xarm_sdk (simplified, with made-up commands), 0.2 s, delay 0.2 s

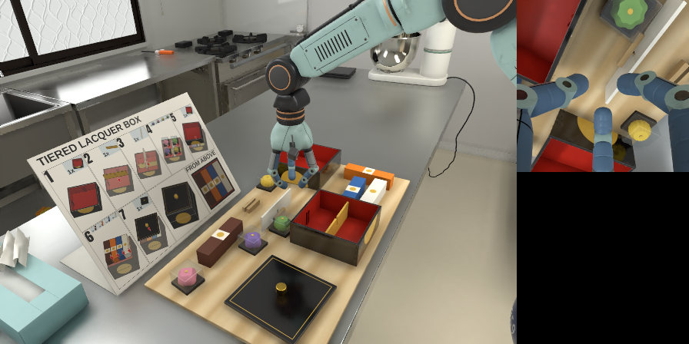R 514 -132 106, -3 -1 -100, 98 -20 -3, 30, tips 0 -23 146, 20 11 146, -20 12 146. Base. Camera 317 577 553, 32 -80 -50, -94 -35 -4
arm.set_servo_cartesian([514.1, -131.6, 105.6, -178.5, 0.8, 78.5])
arm.set_gripper_position(179)
arm.move_thumb(0.0, -22.9, 146.3)
arm.move_index(19.8, 11.4, 146.4)
arm.move_middle(-20.0, 11.7, 146.4)
base.move(0.0, 0.0, 0.0)

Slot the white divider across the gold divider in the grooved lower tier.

arm.set_servo_cartesian([542.5, -140.3, 92.1, -179.6, 0.1, 78.2])
arm.set_gripper_position(181)
arm.move_thumb(0.0, -23.3, 146.1)
arm.move_index(19.9, 11.6, 146.3)
arm.move_middle(-20.1, 11.8, 146.4)
base.move(-0.1, 0.0, 0.0)
